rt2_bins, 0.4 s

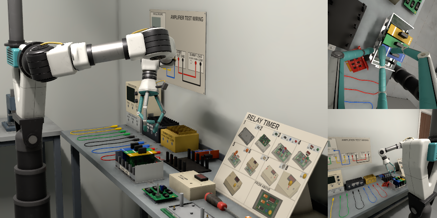R 438 -147 156, -21 -32 -92, -98 11 19, 49, tips 0 -32 199, 26 16 199, 27 -16 165. Base. Camera -434 -2036 676, 44 87 -21, 89 -45 0

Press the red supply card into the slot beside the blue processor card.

0 138 144 128 112 99 33 183 128 128 128 128 128 128 128 128 128 128 128 128
